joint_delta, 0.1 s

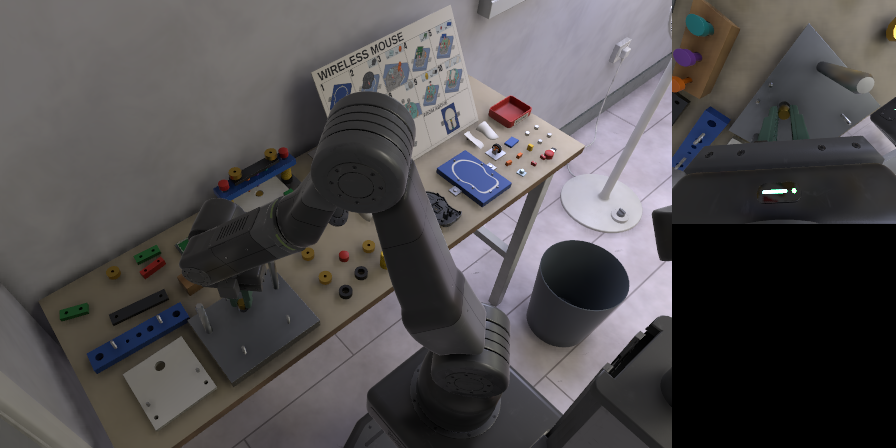R joints -39 31 98 0 50 84, 431 219 48, 0 0 -100, -70 -71 0, 16. Torso joints 365. Base. Camera -125 396 945, 51 -38 -77, -62 -79 -2

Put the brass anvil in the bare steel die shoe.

R500503501500496500484 B500500500
